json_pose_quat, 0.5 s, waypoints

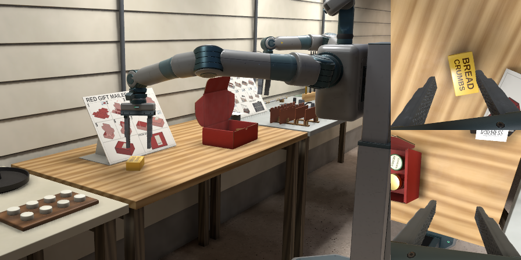R 563 -308 212, 0 17 -98, 1 -98 -17, 72. L 654 587 92, -6 8 -99, 89 46 -1, 72. Base. Camera -546 1949 534, 55 -81 -21, -83 -57 0
{"right": {"position": [0.563, -0.308, 0.212], "rotation": [0.087, -0.996, -0.005, -0.001], "gripper": 0.072}, "left": {"position": [0.654, 0.587, 0.092], "rotation": [0.047, -0.520, -0.852, -0.020], "gripper": 0.072}, "base": [0.000, 0.000, 0.000]}

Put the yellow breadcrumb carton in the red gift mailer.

{"right": {"position": [0.562, -0.308, 0.213], "rotation": [0.088, -0.996, -0.005, -0.001]}, "left": {"position": [0.669, 0.590, 0.021], "rotation": [0.045, -0.502, -0.863, -0.027]}}
